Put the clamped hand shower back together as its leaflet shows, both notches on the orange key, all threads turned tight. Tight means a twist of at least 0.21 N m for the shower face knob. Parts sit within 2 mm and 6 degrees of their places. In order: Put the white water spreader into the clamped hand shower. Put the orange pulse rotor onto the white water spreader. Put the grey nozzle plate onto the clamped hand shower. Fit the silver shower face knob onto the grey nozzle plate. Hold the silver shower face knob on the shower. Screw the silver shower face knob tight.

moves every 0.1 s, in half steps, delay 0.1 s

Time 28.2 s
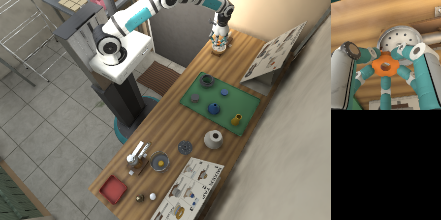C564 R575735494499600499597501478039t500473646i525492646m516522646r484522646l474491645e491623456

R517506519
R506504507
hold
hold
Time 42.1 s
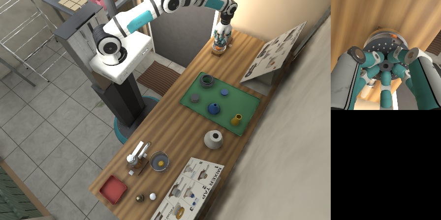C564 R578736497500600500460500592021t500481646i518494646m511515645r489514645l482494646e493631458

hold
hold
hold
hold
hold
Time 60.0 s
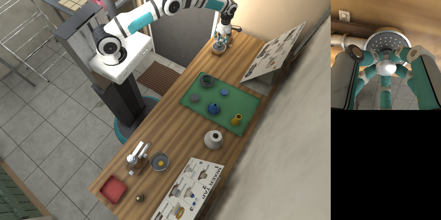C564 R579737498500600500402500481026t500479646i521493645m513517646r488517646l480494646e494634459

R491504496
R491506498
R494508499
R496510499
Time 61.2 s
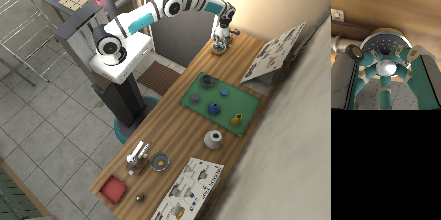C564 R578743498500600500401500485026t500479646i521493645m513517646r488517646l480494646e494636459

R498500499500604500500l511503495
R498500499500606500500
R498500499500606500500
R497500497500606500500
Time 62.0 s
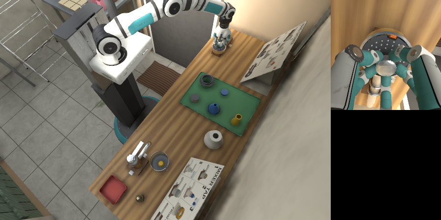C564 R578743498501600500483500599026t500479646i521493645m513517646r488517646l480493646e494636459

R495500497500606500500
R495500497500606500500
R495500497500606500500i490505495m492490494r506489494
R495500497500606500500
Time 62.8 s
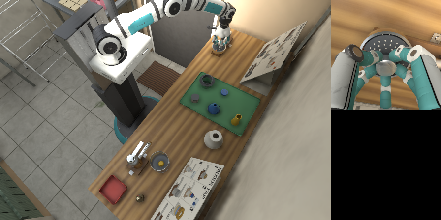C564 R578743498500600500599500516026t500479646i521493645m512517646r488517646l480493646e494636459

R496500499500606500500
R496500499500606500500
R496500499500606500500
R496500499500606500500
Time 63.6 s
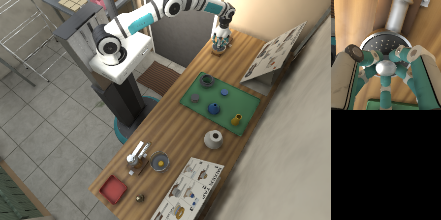C564 R578743498500600500516499401026t500479646i521493645m512517646r488517646l480493646e494636459

R496500499500606500500
R496500499500606500500
R496500499500606500500
R496500499500578500500
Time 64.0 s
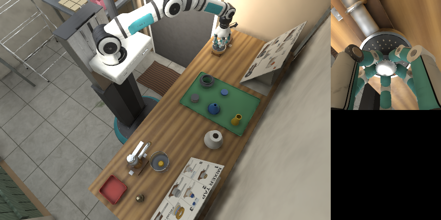C564 R578743498500600500441500419026t500479646i521493645m512517646r488517646l480493646e494636459

R496500499500536500500
hold
hold
R496500499500496500500t500505498i493504497m495492496r504492496l507503497
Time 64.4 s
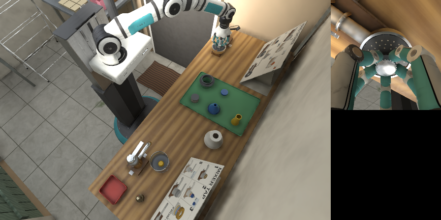C564 R578744498500600500422500437026t500479646i521493645m512517646r488517646l480493646e494636459

R496500499500494500500t500502499i498501499m499498499r501498499l502501499
R496500499500490500500t500499500i501500500m500501500r500501500l499500500
R496500499500486500500r500501500
R496500499500476500500t500499500i501500500m501500500r500501500l499500500
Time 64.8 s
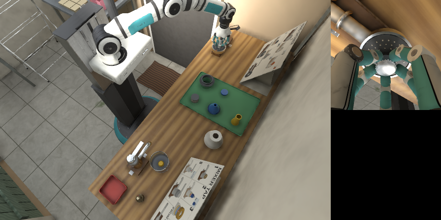C564 R578743498500600500425500434029t500477646i522493646m513518646r487517646l479492646e494636459

R496500499500462498500i501499500m501500500r500501500
R498498499500440498500t500497500i503499500m503502500r498503500l497499500
R498496499500418500500m503503500
R498496499500402500500i502499500
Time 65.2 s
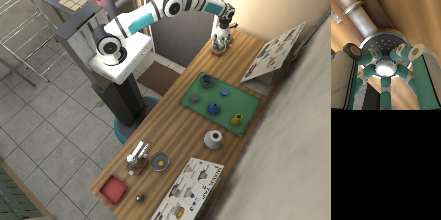C564 R578744498500600500453500412033t500475646i524492646m514520646r486519646l477492646e494636459

R498498499500394500500t500498500r498502500l498499500
R498498499500392500500i501500500r499502500l498500500
R498498499500392500500m500501500
R498496499500392500500
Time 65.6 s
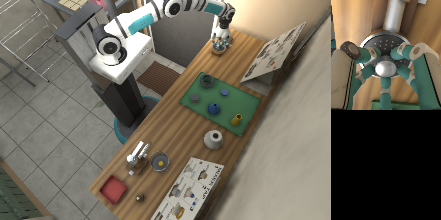C564 R578744498500600500529500404038t500473646i525492646m516522646r484522646l475491646e494636459

R496496499500392500500
R496496501500392500500i501500500l499500500
R496498501500392500500
R498498499500392500500
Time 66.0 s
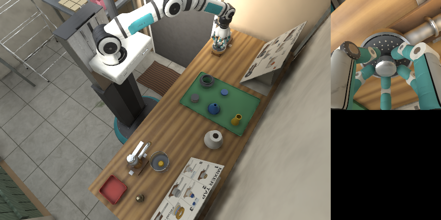C564 R578744498500600500589500455039t500473646i526492646m516522646r484522646l474492646e494636459

R498498499500392500500
R498496499500394500500
R496496499500394500500
R496496499500392500500
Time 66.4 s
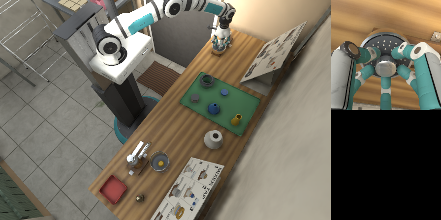C564 R578744498500600500595500532039t500473646i527492646m516522646r484522646l473492646e494636459

R496498499500392500500
R498498499500392500500
R498498499500392500500
R496498499500392500500
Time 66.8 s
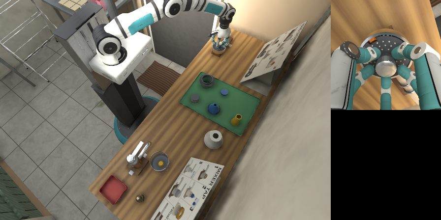C564 R578744498500600500542500591039t500473646i527492646m516522646r484522646l473492646e494636459

R496496499500392498500
R496496499500392498500
R496496499500392500500
R496498499500392500500
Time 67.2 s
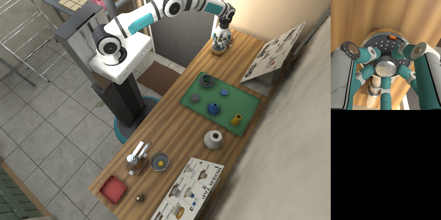C564 R578744498500600500464500593039t500473646i527492646m516522646r484522646l473492646e494636459

R498498499500392500500
R498498499500392500500
R498498499500392500500
R496496501500392498500
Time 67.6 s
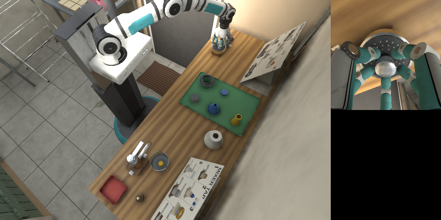C564 R578744498500600500408500539039t500473646i527492646m516522646r484522646l473492646e494637459

R496496501500400498500
R496496499500438500500
R498498499500478500500
R498498499
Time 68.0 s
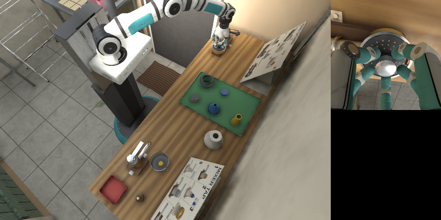C564 R578744498500600500402500482039t500473646i527492646m516522646r484522646l473492646e494636459

R496498499500500500500
hold
Ri500500501m500499500r501499500l501500500
R498496499500506500500t500504500i497501500m498496500r502497500l504501500
R498496499500514500500i496501500
R498498499500524500500i495501500m497496500r502496500l504501500
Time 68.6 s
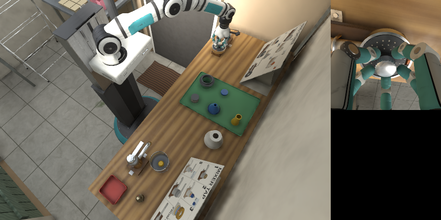C564 R578744498500600500401500483037t500473646i526492646m516521646r485521646l474492646e494637459

R496498499500536500500t500504500i496501500m497496500r503496500l504501500
R496496499500556498500i496501500l504501500
R498496499500574498500t500501500i498501499m498498499r502498499l503501499
R498498499502590500500t500504497i493502496m495494496r504493496l507502496
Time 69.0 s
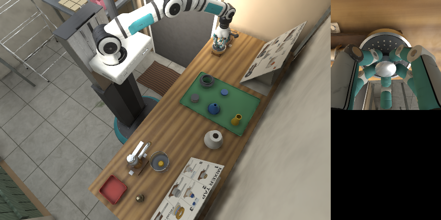C564 R578744498500600500401500511029t500477647i522493647m513518647r487519647l478493647e494636459

R498498499502600500500t500508495i489504493m492490492r507489492l512504493
R498496499500604500500i489504494m492490493
R498496499500604500500r506489494
R498494499500604500500i490503495
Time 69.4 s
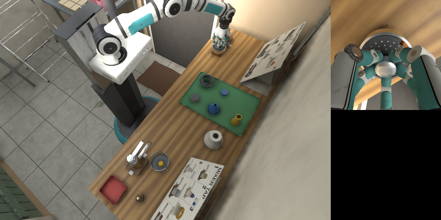C564 R578744498500600500432500573027t500478645i520494645m513516646r488518646l480494646e494637459

R498494499500604500500
R498496499500604500500
R496494499500604498500
R496494499500604500500
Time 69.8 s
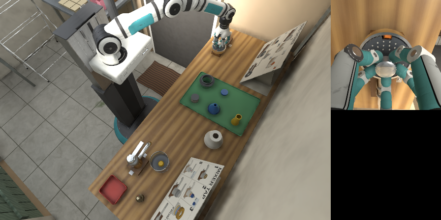C564 R578744498500600500503500600027t500478645i520494645m513516646r488518646l480494646e494637459

R498496499500604500500
R498496499500604500500
R496494499500604500500
R496496499500604500500
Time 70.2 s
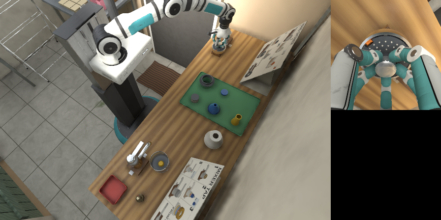C564 R578744498500600500572500570027t500478645i520493645m513516646r488517646l480493646e494637459

R496496499500604500500
R496494499500604500500
R496496499500604500500
R496496499500604498500
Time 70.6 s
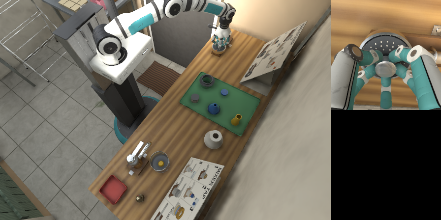C564 R578744498500600500600500499027t500478645i520493645m513516646r488517646l480493646e494637459

R496494499500604498500
R496496499500602500500m492492495r505489494l510503495
R496496499502602500500
R496496499502604500500
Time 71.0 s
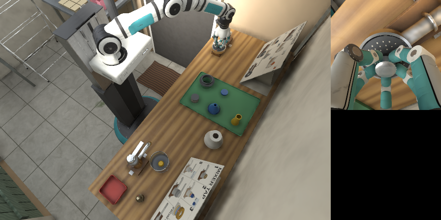C564 R578744498500600499571500430027t500478645i520494645m513516646r488517646l480493646e494637459

R496496499500604500500
R496496499500604500500
R496496499500604498500
R496496499500604500500
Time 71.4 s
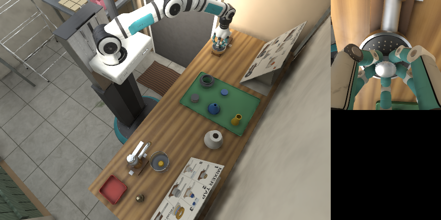C564 R578744498500600500502500400027t500478645i520494645m512517646r488517646l480493646e494637459

R496496499500604500500
R496496499500604500500
R496496501500574498500
R498496500500532500500
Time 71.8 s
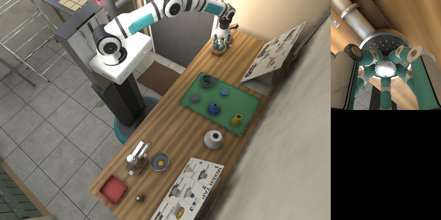C564 R578744498500600500432500427027t500478645i520494645m512517646r487517646l480493646e494637459

hold
Ri491502496r505490494l509504495
Rt500506497i493501497m494493495r504491495l508503496
R496494499500498498500t500503499i497501499m497497498r502496498l504501498
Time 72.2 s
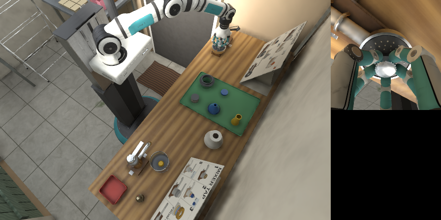C564 R578745498500600500422500437027t500478645i520494645m512517646r487517646l480493646e495637459

R496494499500494498500t500499500i500500499m501500500r501500500l500499500
R498496499500492500500i501500500r500501500
R498496499500490500500t500499500m500501500l499500500
R498496499500480500500i500499500m500501500r499500500
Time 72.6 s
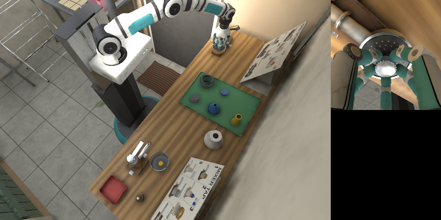C564 R578744498500600500425500434030t500477646i522494646m513518646r487519646l479492646e494637459

R496496499500470500500t500498500i502499500m501501500r499501500l498500500
R496498499500448500500m502502500r498502500l498500500
R496496499500424500500m501501500
R498496499500406500500m501501500l498500500
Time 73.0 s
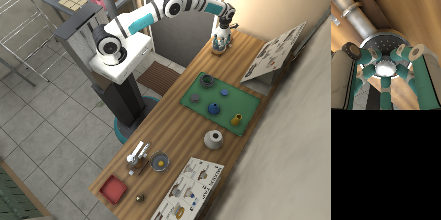C564 R578744498500600500449500414033t500475646i524493646m514520646r485520646l477492646e494637459

R498496499500396500500t500499500i502499500m502502500r499502500
R496496499500392500500t500498500l498499500
R496496499500392500500t500498501i502499501
R498496499500392500500m501501500
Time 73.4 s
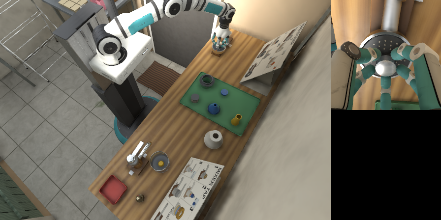C564 R578744498500600500523499403037t500473646i525492646m516521646r484522646l475492646e494636459

R498498499500392500500t500499501l499500501
R496498499500392500500m500501500
R496496499500392500500
R496496501500392500500
